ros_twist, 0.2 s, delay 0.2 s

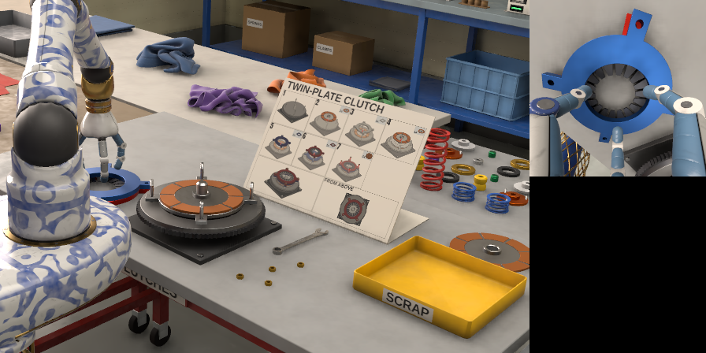R 465 372 56, 1 -2 -100, 49 -87 2, 83, tips 0 -49 147, 42 24 146, -43 25 147. Base. Camera -721 -1141 822, 71 60 -37, 66 -75 6

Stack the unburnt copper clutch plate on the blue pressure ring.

twist: {linear: {x: 0.000, y: 0.000, z: 0.000}, angular: {x: 0.00, y: 0.00, z: 0.00}}
gripper: {position: 0.095}
thumb: {thumb_x: 0.000, thumb_y: -0.046, thumb_z: 0.008}
index: {index_x: 0.041, index_y: 0.025, index_z: 0.007}
middle: {middle_x: -0.039, middle_y: 0.025, middle_z: 0.007}
cmd_vel: {linear: {x: 0.000, y: 0.000}, angular: {z: 0.00}}
